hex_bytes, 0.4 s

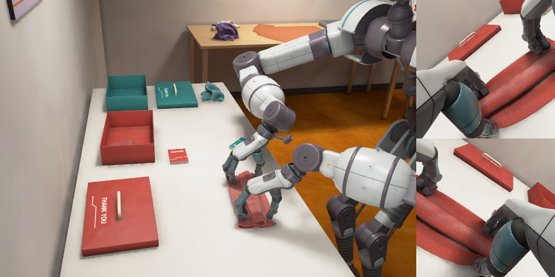R 145 760 1140, 3 100 1, -99 3 -15, 59, tips 21 18 153, 30 97 154, 6 98 154. L 168 764 950, -6 100 0, 100 6 0, 58, tips 21 -19 153, 30 -96 155, 6 -99 155. Base. Camera 789, 1 47 88, 100 -2 0

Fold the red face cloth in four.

80282E7FF80A7F78097087FF7E880080082480180082080180080080080080080084180080080080080E80180180E801800800800
